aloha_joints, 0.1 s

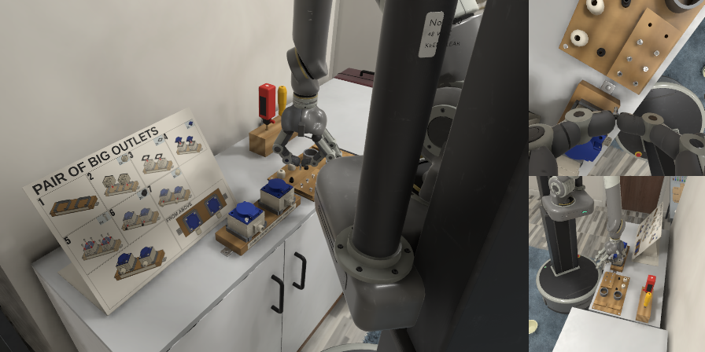R joints -34 36 -18 124 24 27 90, 490 156 114, 0 0 -100, -29 -96 -1, 1, tips 0 -14 158, 30 106 171, 0 10 160, -30 106 171. Torso joints 781. Base. Camera -335 336 674, 81 -8 -58, -10 -99 -1
[-0.591, 0.620, -0.322, 2.166, 0.423, 0.471, 1.572, 0.01, 0.000, -0.014, 0.158, 0.030, 0.106, 0.171, 0.000, 0.010, 0.160, -0.030, 0.106, 0.171, 0.781, 0.000, 0.000, 0.000]

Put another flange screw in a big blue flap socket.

[-0.782, 0.579, -0.358, 2.208, 0.424, 0.481, 1.718, 0.00, 0.000, -0.011, 0.156, 0.030, 0.101, 0.174, 0.000, 0.005, 0.158, -0.030, 0.101, 0.174, 0.781, 0.000, 0.000, 0.000]
